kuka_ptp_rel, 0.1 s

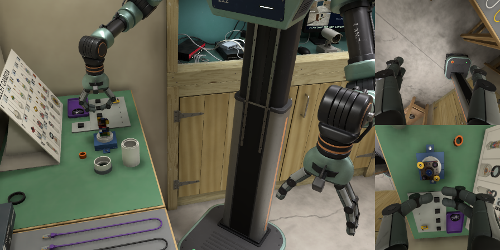R joints -22 49 107 44 -78 53, 331 -439 961, 2 -2 -100, 76 -64 4, 15, tips 0 -17 130, 12 15 131, -12 15 131. L joints 18 27 97 29 -114 93, 489 382 1089, 0 0 -100, 0 -100 0, 126, tips 0 75 145, 12 -74 147, -12 -74 147. Torso joints 931. Base. Camera 1096 472 1627, -70 -48 -53, -58 82 3

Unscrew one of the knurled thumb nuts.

R: PTP_REL {A1 0.91, A2 -1.64, A3 -0.30, A4 -1.26, A5 -0.98, A6 -0.62}
R: GRIP(15.0)
